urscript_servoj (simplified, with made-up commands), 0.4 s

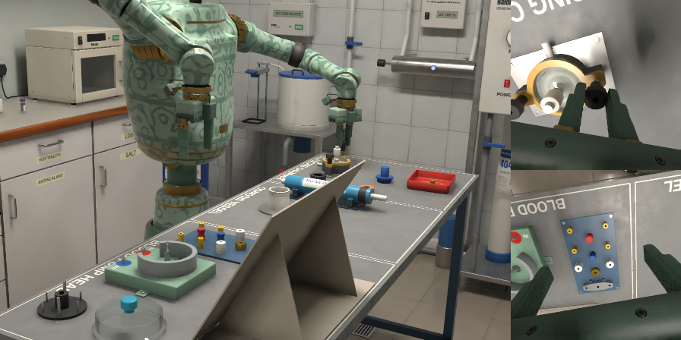R joints 6 121 -28 120 125 -62 33, 308 -479 225, 0 0 -100, 0 100 0, 110. L joints 63 62 -75 100 -136 95 156, 436 351 93, -1 0 -100, 56 83 0, 25. Torso joints 390. Base. Camera 1057 -1883 601, -38 89 -26, 92 40 3
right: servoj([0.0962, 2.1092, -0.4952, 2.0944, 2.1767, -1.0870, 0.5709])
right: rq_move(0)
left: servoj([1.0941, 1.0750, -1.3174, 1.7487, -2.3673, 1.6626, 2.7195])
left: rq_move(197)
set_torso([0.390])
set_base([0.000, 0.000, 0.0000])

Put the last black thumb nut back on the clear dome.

left: servoj([1.0743, 1.0653, -1.3182, 1.7305, -2.3709, 1.6381, 2.7236])
left: rq_move(226)
set_base([0.000, 0.000, -0.0002])
